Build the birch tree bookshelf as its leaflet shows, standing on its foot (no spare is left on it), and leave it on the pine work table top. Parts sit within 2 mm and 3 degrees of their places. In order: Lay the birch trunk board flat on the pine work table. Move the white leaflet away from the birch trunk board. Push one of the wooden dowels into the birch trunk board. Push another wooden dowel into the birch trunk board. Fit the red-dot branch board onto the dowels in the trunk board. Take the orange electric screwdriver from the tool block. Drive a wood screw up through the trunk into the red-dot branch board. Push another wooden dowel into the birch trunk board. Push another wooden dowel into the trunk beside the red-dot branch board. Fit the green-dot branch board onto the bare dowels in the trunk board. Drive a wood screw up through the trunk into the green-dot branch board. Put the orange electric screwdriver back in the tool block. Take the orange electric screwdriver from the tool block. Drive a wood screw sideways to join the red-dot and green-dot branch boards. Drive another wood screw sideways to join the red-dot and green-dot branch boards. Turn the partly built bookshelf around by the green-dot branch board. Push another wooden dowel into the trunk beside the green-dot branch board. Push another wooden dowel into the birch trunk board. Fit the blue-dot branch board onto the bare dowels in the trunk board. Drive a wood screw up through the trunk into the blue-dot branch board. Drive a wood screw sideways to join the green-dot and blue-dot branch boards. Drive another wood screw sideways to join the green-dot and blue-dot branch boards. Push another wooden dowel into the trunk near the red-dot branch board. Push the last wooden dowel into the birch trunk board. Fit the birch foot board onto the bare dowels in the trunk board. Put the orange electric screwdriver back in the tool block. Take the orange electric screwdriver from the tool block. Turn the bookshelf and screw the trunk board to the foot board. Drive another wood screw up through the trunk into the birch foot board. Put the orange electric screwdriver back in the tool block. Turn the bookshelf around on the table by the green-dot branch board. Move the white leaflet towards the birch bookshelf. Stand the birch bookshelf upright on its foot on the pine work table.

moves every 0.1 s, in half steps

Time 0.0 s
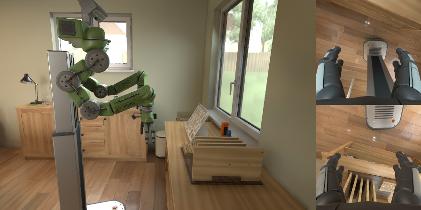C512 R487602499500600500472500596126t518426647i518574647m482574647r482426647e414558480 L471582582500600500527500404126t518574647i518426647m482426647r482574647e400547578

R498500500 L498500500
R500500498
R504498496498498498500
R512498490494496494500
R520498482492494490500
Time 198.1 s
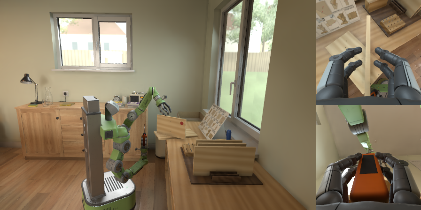C512 R470673670501400501501499400028t519479644i518523645m482527646r482476645e427736605 L525604650557573463447500415030t519522646i518477647m482477646r482522646e442619681

R498472500e502470502 L496472500e506480500
R498464500e500462502 L496466500e504470500
R498456500e502456502 L496456502e500460502
R498448500e502450502 L498450500e500450502
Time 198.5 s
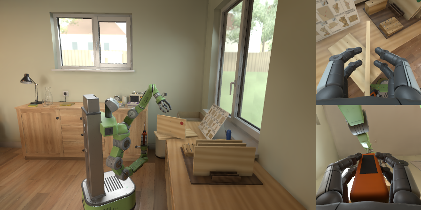C512 R470665670501400501501499400028t519479644i518523645m482527646r482476645e427729605 L524597650557573463447500415030t519522646i518477647m482477646r482522646e442612681

R498440500e502448502 L498442500e500442502
R498434500e502448502 L498436500e498436502
R498442500e502452502 L496442500e498444502
R498452502e500456502 L496452500e500454502
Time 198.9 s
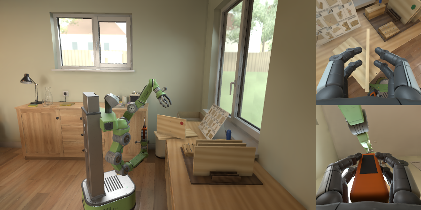C512 R470653669501400500502500400028t519479644i518523645m482527646r482476645e427718605 L524585650557573463447500416030t519522646i518477647m482477646r482522646e442600681

R498456502e500458502 L498456500e502460502
R498452500e500456500 L498454502e500456502
R498454500e500456500 L496456502e500458502
R498456500e500458502 L496458500e502462500
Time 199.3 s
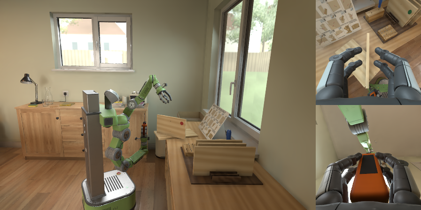C512 R470644670501400501501499400028t519479644i518523645m482527646r482476645e427709605 L524576650557573463447500415030t519522646i518477647m482477646r482522646e442590681

R498456500e500458502 L498456500e502460500
R498456500e500456502 L498456500e502458500
R498454500t500534483i501451468m501448469r501549469e500456502 L496454500e500456502
R498454502e500458502 L496456500e500460502
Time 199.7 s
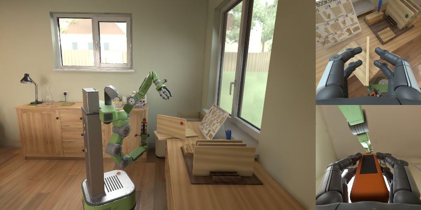C512 R470635670501400501501499400028t519479644i518523645m482527646r482476645e427700605 L525567650557573463447500415030t519522646i518477647m482477646r482522646e442582681

R498454500e500458502 L496454500e500458502
R496456500e500456500 L496458502e502460502
R496456500e500456500 L496456502e500458502
R498454502e502458502 L498456500e502458502
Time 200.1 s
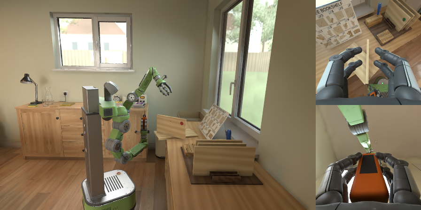C512 R470627670501400501501499400028t519479644i518523645m482526646r482476645e427691605 L524559650557573463447500415030t519522646i518477647m482477646r482522646e442573681

R498454500e502458502 L498456500e502458500
R498456500e500458502 L496458500e502460500
R498458500e500458502 L496458500e500462502
R498456500e500458502 L496458500e500460502
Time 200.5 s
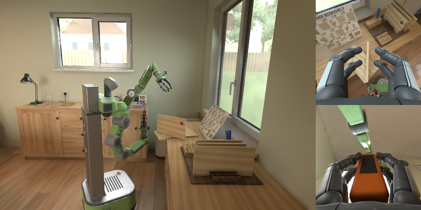C512 R470618670501400501501499400028t519479644i518523645m482526646r482476645e427682605 L525549650557573463447500415030t519522646i518477647m482477646r482522646e442564681

R498454500e500458502 L496456500e500458502
R496456502e500458502 L496456502e502460502
R496456502e502458502 L496456502e502460502
R498458500e500460502 L498460502e502462502
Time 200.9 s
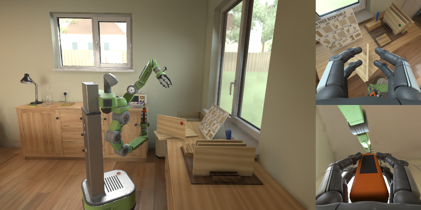C512 R470610670501400501501499400028t519479644i518523645m482526646r482476645e427673605 L524541650557573463447500415030t519522646i518477647m482477646r482522646e442555681

R498464500e500462502 L498466500e502470500
R498474500t499534482i501451467m501449468r501549469e500466500 L496476500e504480500
R498484500i501451467m501449468r501549469e500480500 L496486500e504488500
Ri501451468m501449469r501549469e500492500 Le502494500
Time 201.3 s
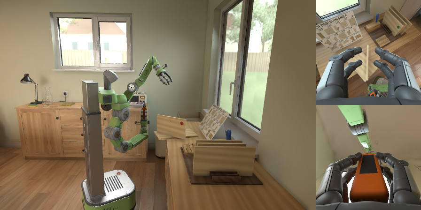C512 R470604670501400501501499400028t519479644i518523645m482527646r482476645e427667605 L524535650557573463447500415030t519522646i518477647m482477646r482522646e443550681

Ri501451468m501449469r501549469
Ri501451468m501448469r501549469
Ri501451468m501448469r501549469
Ri501451468m501448469r501549469
R496494502i501451468m501448469r501549469 L496496500
R496490502i501451468m501448469r501549469e500494502 L496492500e502492500
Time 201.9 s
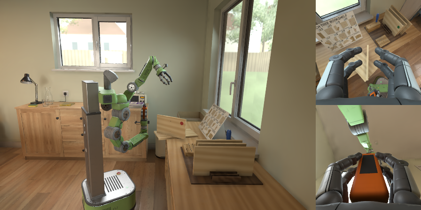C512 R470603670501400501501499400028t519479644i518523645m482527646r482476645e427666605 L525535650557573463447500415030t519522646i518477647m482477646r482522646e443550681

R498482500i501451468m501448469r501549469e500486500 L496484500e502484500
R498474500i501451468m501448469r501549469e500478500 L496474502e502476500
R496466500i501451468m502448469r501549469e502474502 L496466502e500468502
R496456500i501451468m502448469r502549469e502470502 L496458502e498458502
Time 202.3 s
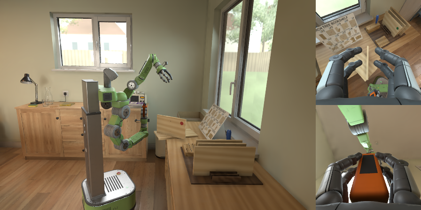C512 R470598670501400501501499400028t519479644i518523645m482527646r482476645e427663605 L525529650557573463447500415030t519522646i518477647m482477646r482522646e442545681

R498456500i502451468m502448469r502549469e502466502 L496458500e498458502
R498458500i502451467m502449469r502549469e502462502 L496458500e500460502
R498460502i502451467m502449469r502549469e500462502 L496460500e502464500
R496460502i502451467m502449469r502549469e500462502 L496460500e502464502
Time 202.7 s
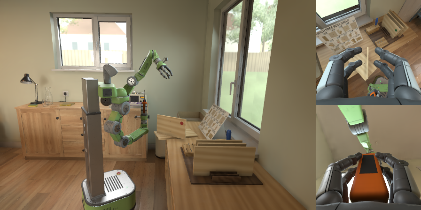C512 R470589670501400501501499400028t519479644i518523645m482527646r482476645e427655605 L525521650557573463447500415030t519522646i518477647m482477646r482522646e442537681

R496460500i502451468m502448469r502549469e500462500 L496460500e500462502
R498460500t499534482i502451467m502449469r502549469e500460500 L496462500e500462502
R498456500i502451467m502449469r502549469e502460502 L496458500e500460502
R496458500i502451467m502448469r502549469e502460502 L496460500e502462502
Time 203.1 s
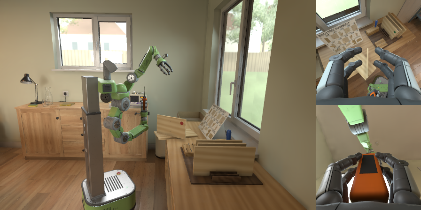C512 R470581670501400501501499400028t519479644i518523645m482527646r482476645e427647605 L525513650557573463447500416030t519522646i518477647m482477646r482522646e442528681

R496458500i502451467m502448469r502549469e500460502 L496460502e502462502
R498460502i502451468m502448469r502549469e502462502 L496462502e502464502
R498458502i502451468m502448469r502549470e502462502 L496458502e500462502
R496458500i502451467m502448469r502549469e500462502 L496458500e500462502
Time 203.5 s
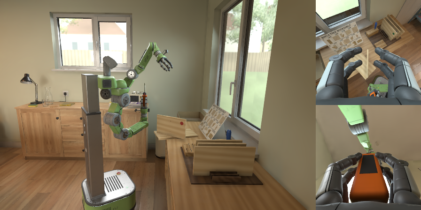C512 R470573670501400501501499400028t519479644i518523645m482527646r482476645e427639605 L525504650557573463447500415030t519522646i518477647m482477646r482522646e442520681

R496458500i502451467m502448469r502549469e500462500 L496460500e500462500
R496458500i502451467m502448469r502549469e500462502 L496460500e500462502
R498458500i502451468m502448469r502549470e502462502 L496458500e500460502
R498458500i502451468m502448469r502549470e502460502 L496458502e502462502
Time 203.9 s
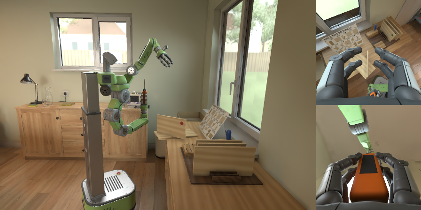C512 R470566670501400501502499400028t519479644i518523645m482527646r482476645e427631605 L525497650557573463447500415030t519522646i518477647m482477646r482522646e442512681

R496458500i502451467m502448469r502549469e502460502 L496460502e502464502
R496458500i502451468m502449469r502550469e500460502 L496462500e502464502
R496460502i502451468m502449469r502549469e502462502 L496462500e500464500
R498460502i502451467m502448469r502549469e502462502 L496460500e500462502
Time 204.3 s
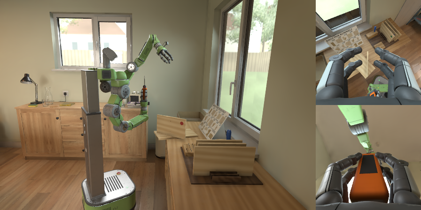C512 R470556670501400501501499400028t519479644i518523645m482527646r482476645e427622605 L525488650557573463447500415030t519522646i518477647m482477646r482522646e442504681

R498460500i502451467m502448469r502549469e502462502 L496462502e502464502
R496458500i502451468m502449469r502549469e500462502 L494460502e500462502
R496460500i502451468m502449469r502549469e500464502 L496462500e500464502
R496462500i502451468m502449469r502549469e502464502 L496462500e502466500
